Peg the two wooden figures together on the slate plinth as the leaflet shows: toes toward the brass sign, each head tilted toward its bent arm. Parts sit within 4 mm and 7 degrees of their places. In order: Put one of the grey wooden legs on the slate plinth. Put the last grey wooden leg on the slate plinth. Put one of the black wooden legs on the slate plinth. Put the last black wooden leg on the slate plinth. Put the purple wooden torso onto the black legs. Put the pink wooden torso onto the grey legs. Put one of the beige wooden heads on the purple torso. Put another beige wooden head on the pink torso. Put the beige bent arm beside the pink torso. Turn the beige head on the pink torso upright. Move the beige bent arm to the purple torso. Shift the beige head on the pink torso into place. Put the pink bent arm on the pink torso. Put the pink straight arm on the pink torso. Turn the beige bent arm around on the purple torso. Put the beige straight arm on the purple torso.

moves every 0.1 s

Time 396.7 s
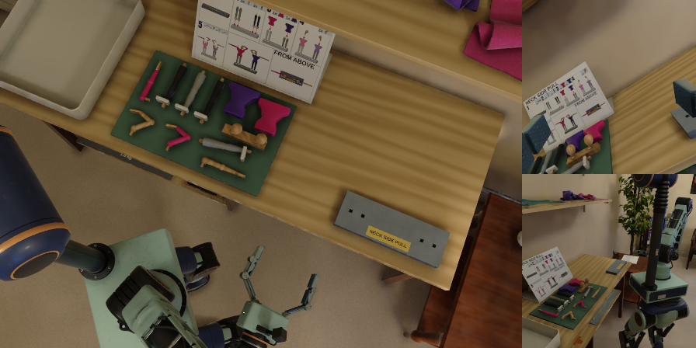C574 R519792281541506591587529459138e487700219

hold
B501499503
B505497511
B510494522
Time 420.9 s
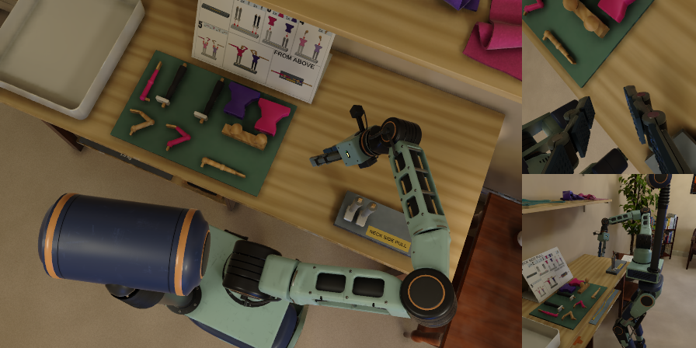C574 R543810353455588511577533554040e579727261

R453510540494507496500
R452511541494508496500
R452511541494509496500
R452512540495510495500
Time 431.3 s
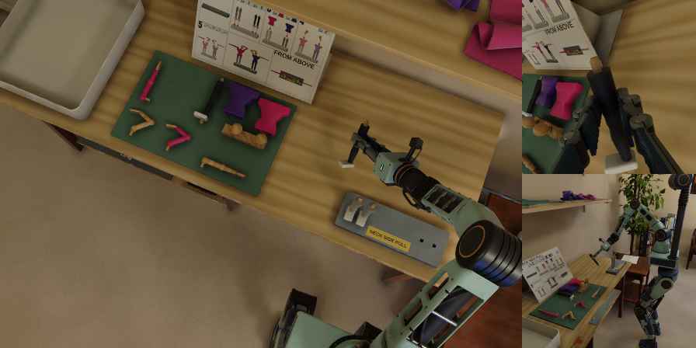C574 R577826368455555571587544521022e604712275

R542497463519482501500
R539496458518482501500
R535496455517483501500
R532495453516484501500
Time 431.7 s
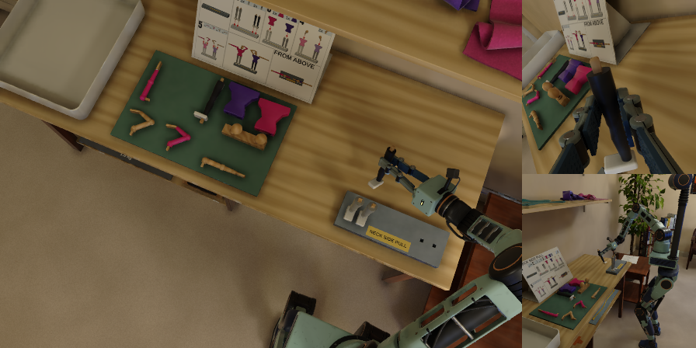C574 R594824349437535569577534554022e621722266

R531494451515485501500
R530494450515485501500
R528493450515485501500
R528494450514485501500
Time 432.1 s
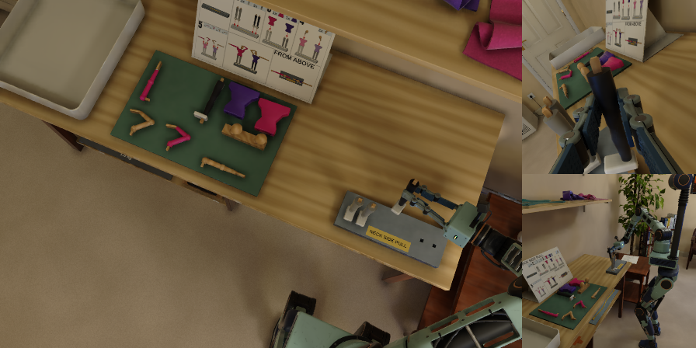C574 R607822327422520559562520575022e632731257

R528495451514485500500
R527496452513486500500
R524497457512488501500
R517503469509491501500
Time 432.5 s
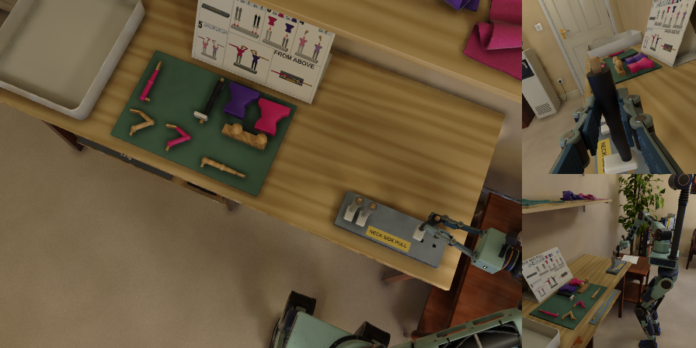C574 R619820305411509545546504589022e639741249

R510509483505494500500
R504507494502497500500
hold
hold
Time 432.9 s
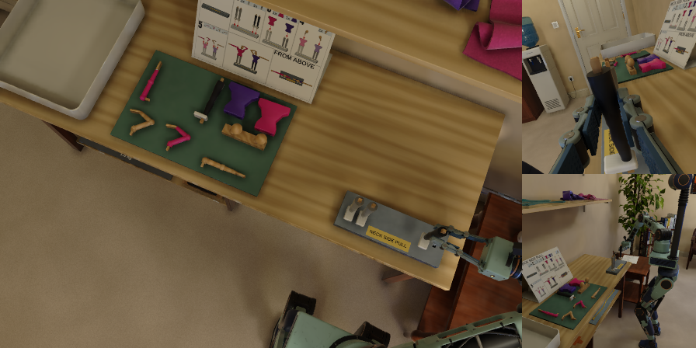C574 R622822300409507541541500591022e641746248

hold
hold
R502506501499500500500
R504512501498500500500
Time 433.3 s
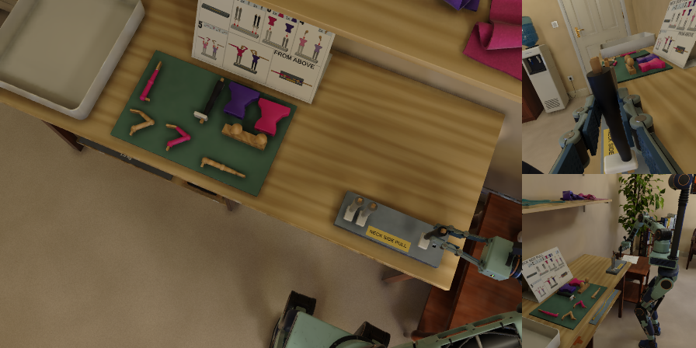C574 R622823301409508541541501591022e641747248

R504514500
R501512500
R500509500500500499500
R500508500
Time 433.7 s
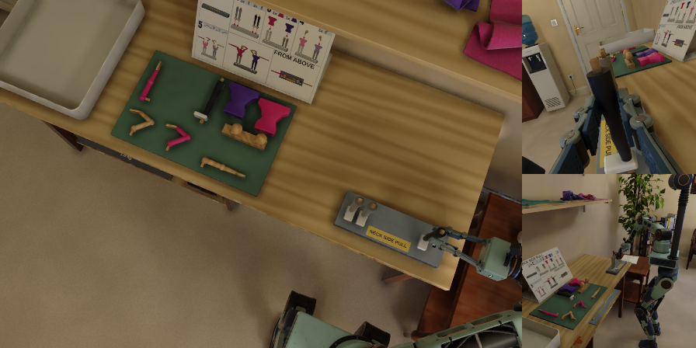C574 R623828301409508540540502591022e642752249

R500506500
R500505500
R500505500
R500505500
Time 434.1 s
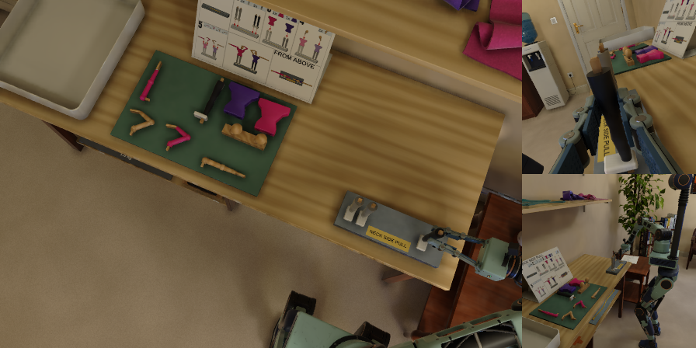C574 R623831301409508540540502591022e642754249

R500503500
hold
hold
R500505500
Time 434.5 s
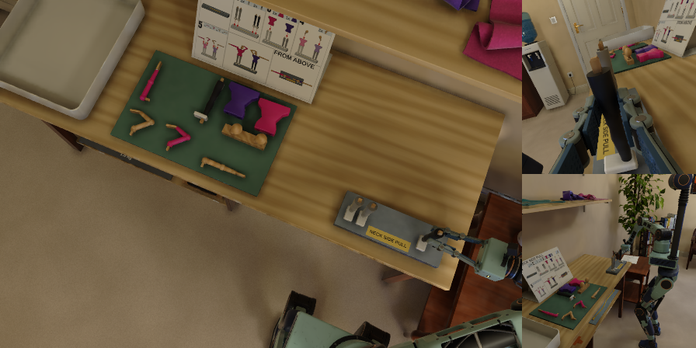C574 R623831301409508540540502591022e642754249

R500509500
hold
R500501500500500500518
hold
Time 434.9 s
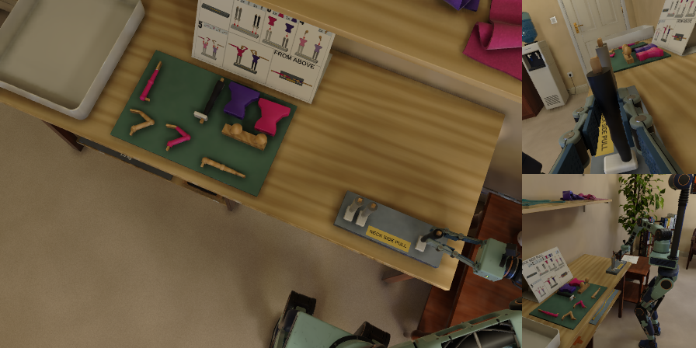C574 R623834301409508540540502591023e642756249

hold
hold
R502500499
R512499495
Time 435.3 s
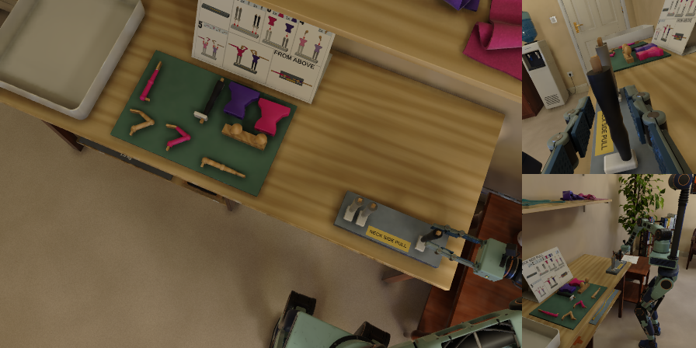C574 R623834300409508540540502591041e643757249

R523497491500501500500
R530493495499507496500
R531488503498513492500
R527484512498519488500
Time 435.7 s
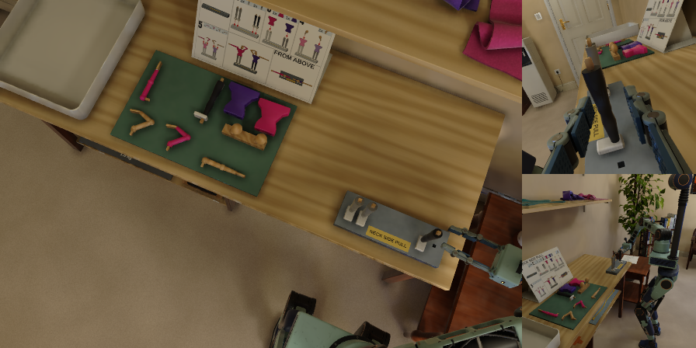C574 R635831299414514549549500587041e644753244

R523483519498524486500
R519482523497525485500
R515482526496526485500
R505484532493526488500
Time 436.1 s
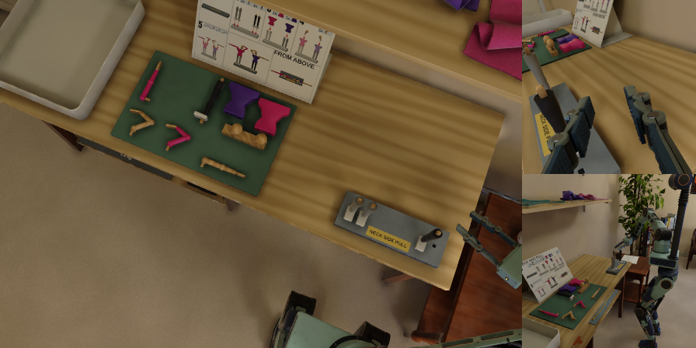C574 R643823309443533575577489563041e637728238

R495486538490526491500
R481488545488525494500
R470492547487522498500
R464496545486519502500
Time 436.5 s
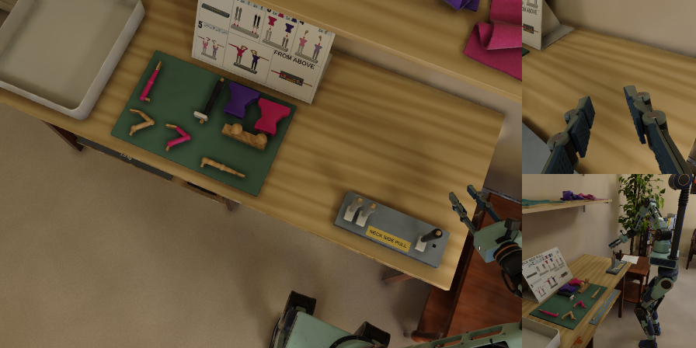C574 R636818328477550583594489533041e621706243

R463498541487516504500
R467499533490512504500
R474500524493508504500
R486500513496505502500
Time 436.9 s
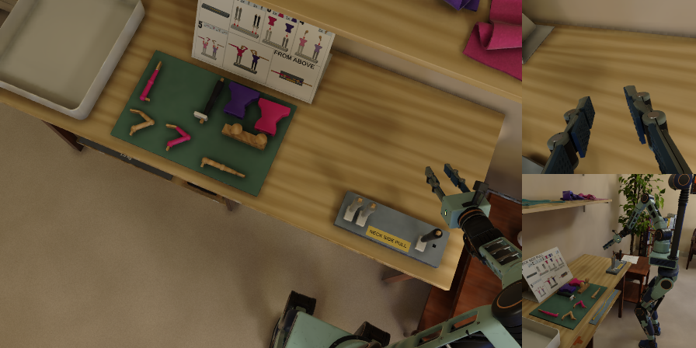C574 R622818343489562578599499515041e609699251

hold
hold
hold
hold
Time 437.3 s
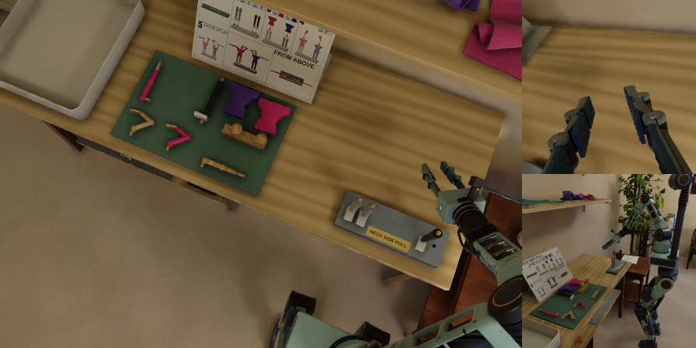C574 R621818344490563577599499513041e607698252

hold
hold
B501503500
B502507500
B503511500
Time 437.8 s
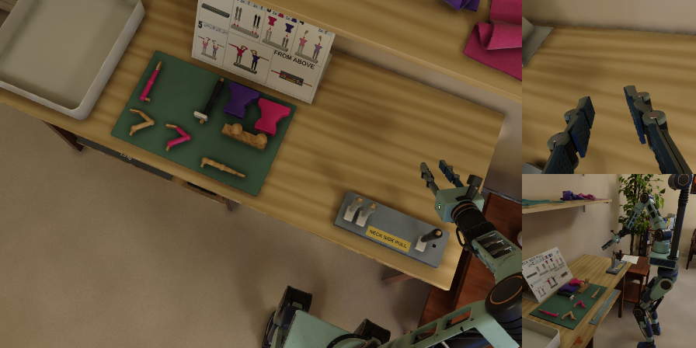C574 R620818346490562577599499513041e606698253

B504514500
B505517500
R500500501 B506520500
B507523500
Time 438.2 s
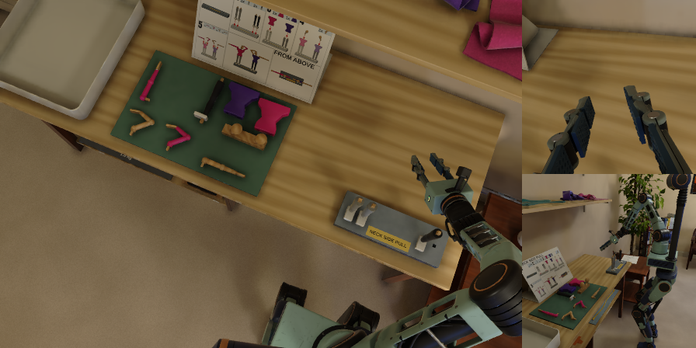C574 R613817351490562577599499513041e601698258

B507526500
B508529500
B509531500
B510533499
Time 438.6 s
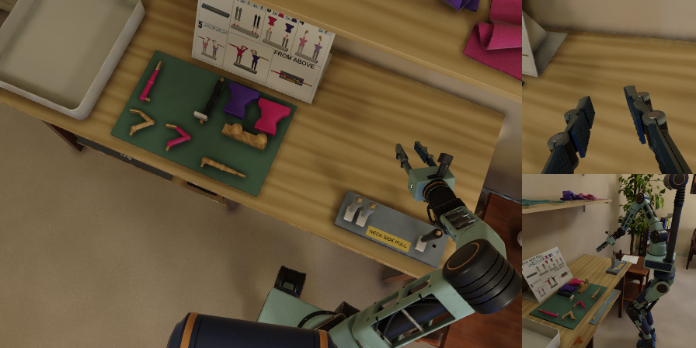C574 R603817360490562577599499513041e590698266

B510535499
B510536500
B510537500
B511538500
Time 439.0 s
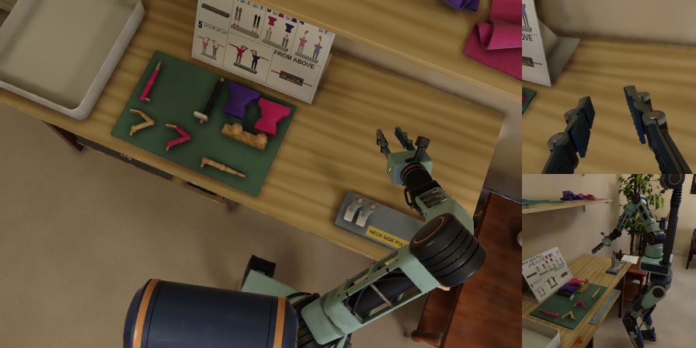C574 R590817370490562577599499513041e578698277

B511538500
B511538500
B511538500
B511538500
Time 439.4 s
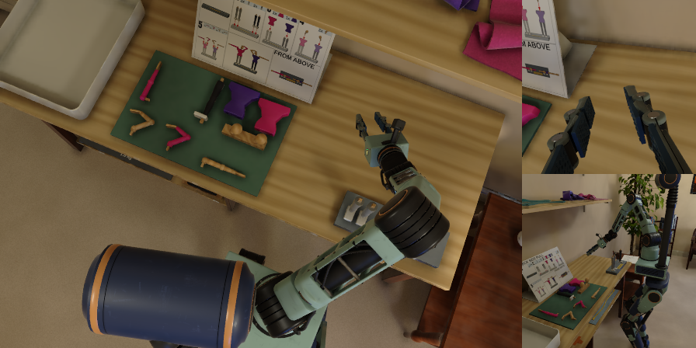C574 R577817381490563577599499513041e564698288

B511537500
B510536499
B510534499
B509532500
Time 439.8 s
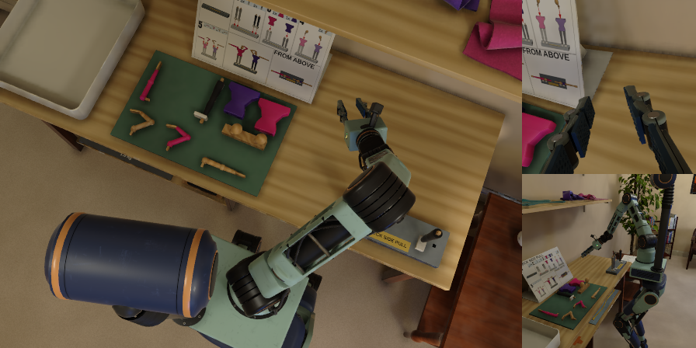C574 R564817392490563577599499513041e552698298

B509530500
B508528500
B507525500
B506522500
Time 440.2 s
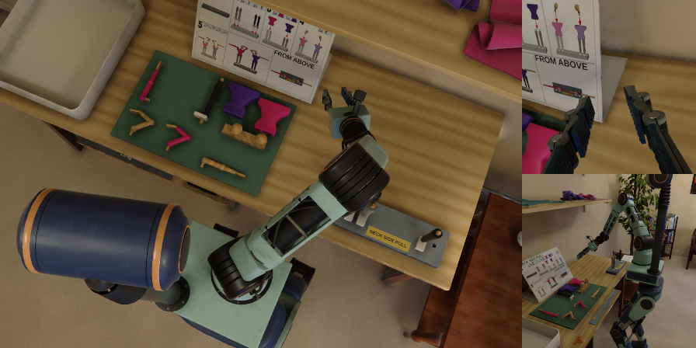C574 R555817400490563577599499513041e542698306

B506519500
B505516500
B503513500
B502509500
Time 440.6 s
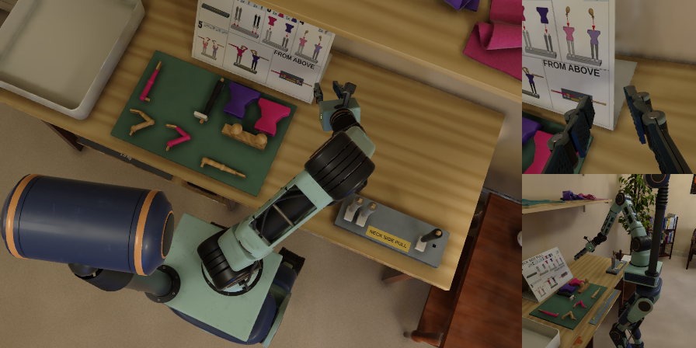C574 R549817404490563577599499513041e536698311

B502506500
hold
hold
hold
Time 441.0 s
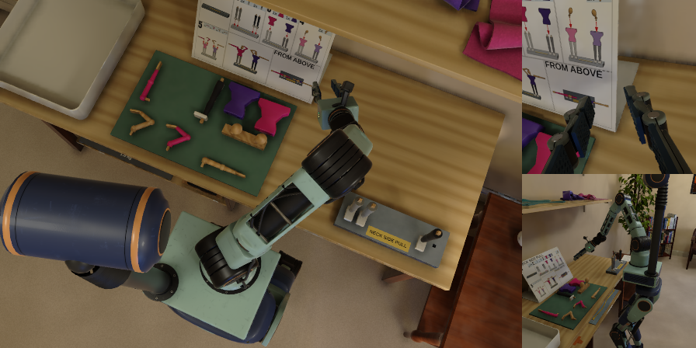C574 R549817405490563577599499513041e535698312

hold
hold
R489501510497503502500
R476501520493506504500
R462502529489508506500
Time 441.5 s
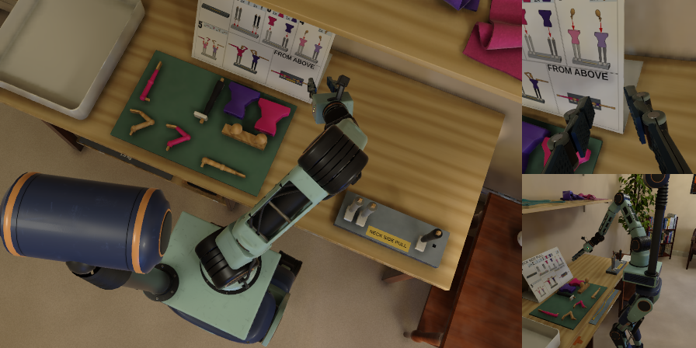C574 R544818409492566575600503509041e532697315

R454504533486511506500
R449507533483512506500
R446508529482512506500
R447510522481512505500e507521524
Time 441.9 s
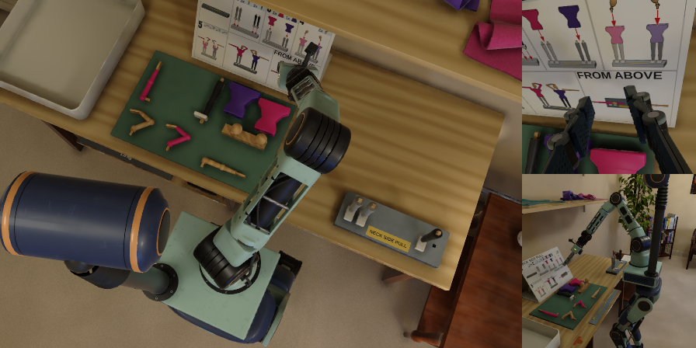C574 R523821423496581558599513489041e528700324

R442513517478510505500e499525535
R438516509475508504500e491530543
R438519501473507504500e484535548
R439522494472506504500
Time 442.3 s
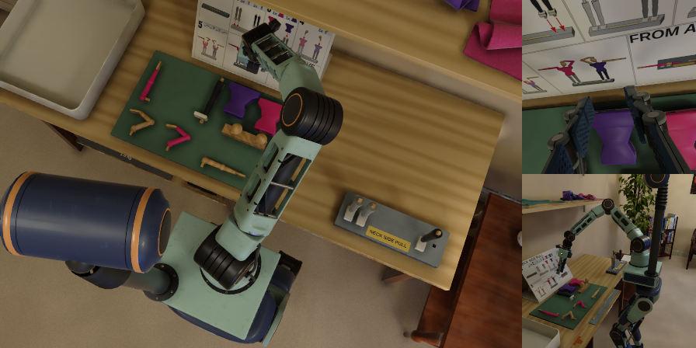C574 R497827428496597526595512471041e524713342

R440524490471505503500
R443525488472504503500
R449525488475503502500
R465526490483502501500
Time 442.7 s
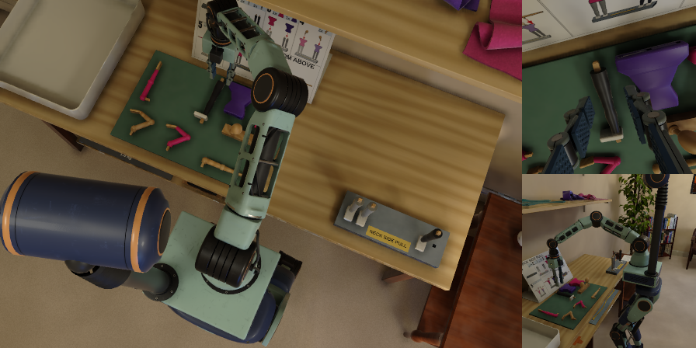C574 R472838424491598485592502461041e510734362

R482524494492501501500
R495514497
R500504499500500500500
hold
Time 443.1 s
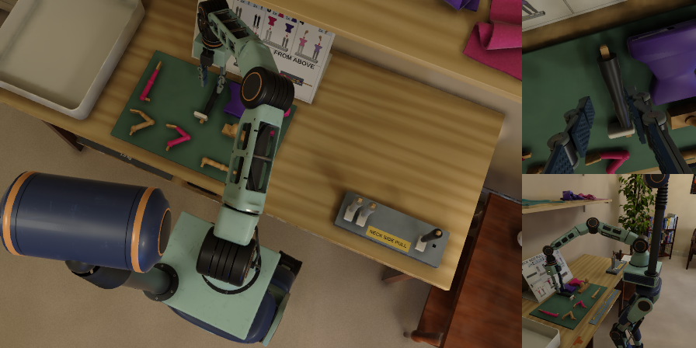C574 R467845422490597477592500460041e506742365

hold
hold
hold
R503512499
R506523497
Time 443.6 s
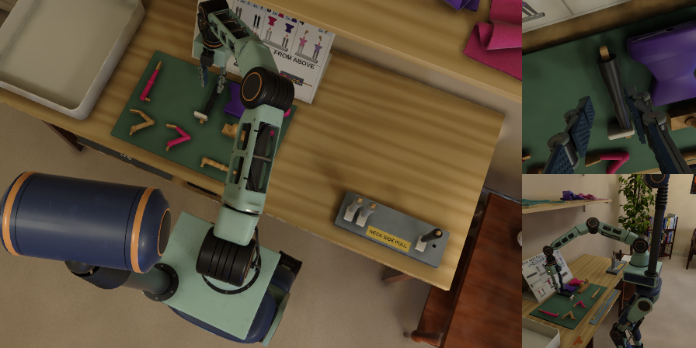C574 R467847422491597478592500460041e506742366

R505527496
R501522496500501500460
R499513497
hold
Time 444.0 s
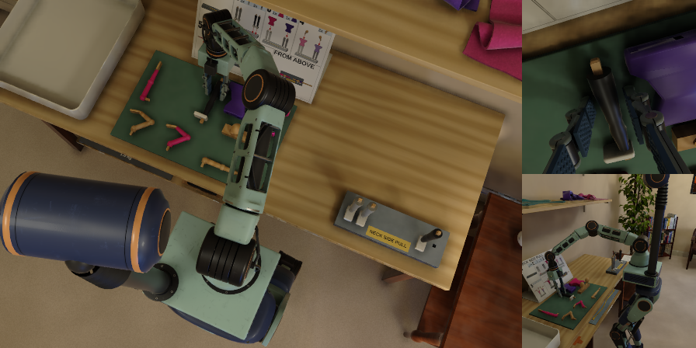C574 R468856421490597477591500459033e507747366

hold
hold
hold
R501498501
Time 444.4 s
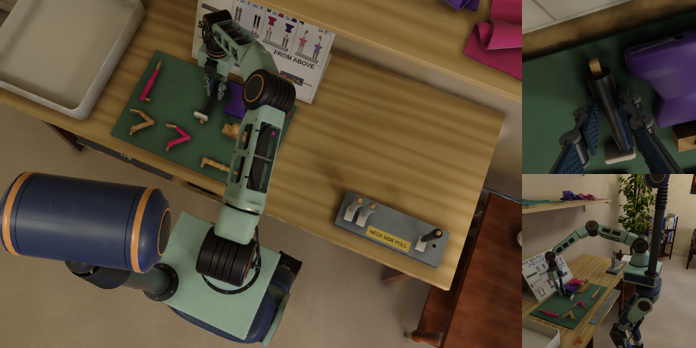C574 R468856421490597478591500459022e507747366

R501487501
R502473500501499501500
R513464497503495503500
R528461495505490504500
